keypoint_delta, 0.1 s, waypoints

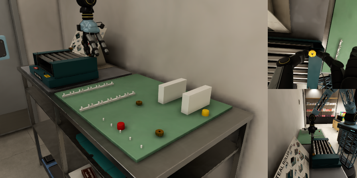R -246 219 1166, 0 100 0, 65 0 -76, 24, tips 0 -25 176, 30 125 157, 0 22 178, -30 124 157. Base. Camera 384, 0 36 93, 100 0 0

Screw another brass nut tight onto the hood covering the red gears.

R500500500512499486488499514t500507500i500500500m500498500r500500500
